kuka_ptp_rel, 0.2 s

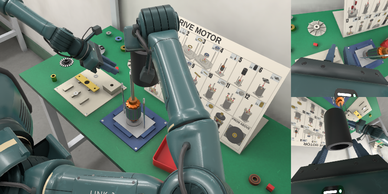R joints 128 59 -99 115 -65 60 5, 445 -131 1159, 41 56 -72, -80 59 0, 77. L joints 98 45 -112 122 -137 48 70, 500 92 916, 62 -34 -71, -47 -88 1, 26. Torso joints 348. Base. Camera 39 -546 1587, 48 49 -73, 72 -70 0

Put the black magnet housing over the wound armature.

R: PTP_REL {A1 -1.98, A2 -3.74, A3 0.18, A4 -0.67, A5 1.12, A6 -2.72, A7 -2.57}
R: GRIP(68.7)
L: PTP_REL {A1 -0.09, A2 -0.08, A3 -0.01, A4 -0.02, A5 -0.14, A6 0.04, A7 0.09}
